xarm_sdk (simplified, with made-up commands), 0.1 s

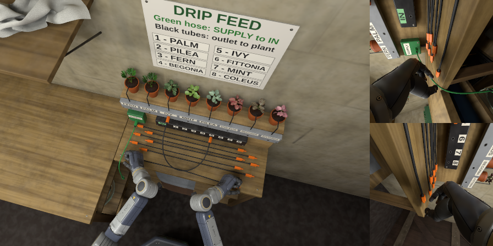R 563 -247 811, 2 -79 -61, 100 0 3, 11, tips 15 29 124, 15 65 125, 7 44 75, -10 40 66, -21 39 60. L 562 283 811, 2 79 -61, -100 -1 -4, 11, tips 15 -29 124, 15 -65 126, 6 -44 74, -10 -40 66, -22 -39 59. Base. Camera 345 -47 1985, 36 9 -93, 25 -97 1
right.set_servo_cartesian([562.8, -246.9, 810.8, 177.0, 52.4, 87.8])
right.set_gripper_position(94)
right.move_thumb(15.1, 28.5, 124.4)
right.move_index(15.2, 64.6, 125.1)
right.move_middle(6.5, 43.6, 74.6)
right.move_ring(-9.9, 40.2, 66.4)
right.move_little(-21.4, 38.8, 59.9)
left.set_servo_cartesian([561.7, 282.9, 811.4, -176.1, 52.1, -86.5])
left.set_gripper_position(95)
left.move_thumb(14.9, -28.7, 124.2)
left.move_index(15.2, -65.0, 125.6)
left.move_middle(5.8, -43.9, 74.4)
left.move_ring(-9.7, -40.0, 66.0)
left.move_little(-21.6, -38.8, 59.2)
base.move(0.0, 0.0, 0.0)

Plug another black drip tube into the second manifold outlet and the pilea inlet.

right.set_servo_cartesian([564.0, -241.4, 808.1, 178.1, 52.0, 88.2])
right.set_gripper_position(91)
right.move_thumb(15.3, 28.7, 124.4)
right.move_index(15.0, 65.0, 125.1)
right.move_middle(6.5, 44.2, 74.1)
right.move_ring(-10.0, 39.5, 65.9)
right.move_little(-21.1, 38.6, 60.2)
left.set_servo_cartesian([565.5, 278.6, 808.8, -176.9, 52.0, -87.2])
left.set_gripper_position(88)
left.move_thumb(14.9, -29.7, 124.2)
left.move_index(15.2, -64.0, 125.6)
left.move_middle(5.7, -43.7, 74.3)
left.move_ring(-9.8, -39.9, 65.7)
left.move_little(-21.1, -38.6, 59.5)
base.move(0.1, 0.0, 0.0)
